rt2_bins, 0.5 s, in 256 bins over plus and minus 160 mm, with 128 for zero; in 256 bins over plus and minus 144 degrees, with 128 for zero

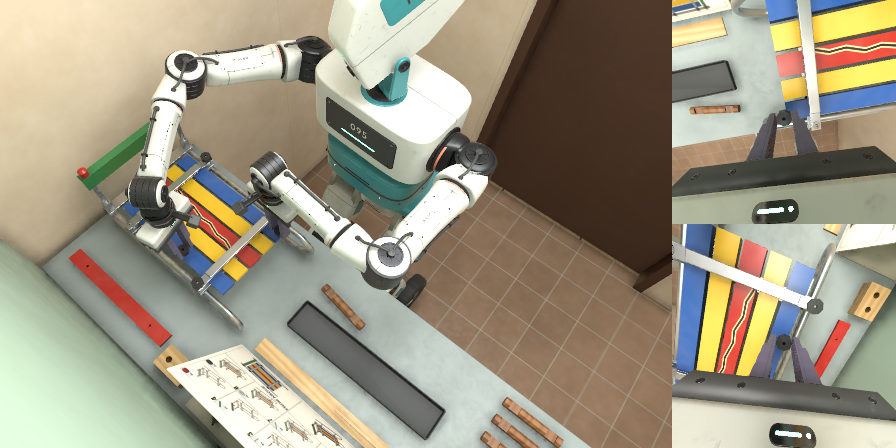R 573 -185 172, 0 0 -100, 97 25 0, 29. L 374 -50 173, 0 0 -100, 0 -100 0, 28. Base. Camera 711 422 1255, -36 -31 -88, -67 74 2

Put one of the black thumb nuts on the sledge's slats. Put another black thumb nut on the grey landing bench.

0 124 148 104 128 128 120 215 143 149 122 128 128 79 216 128 128 128
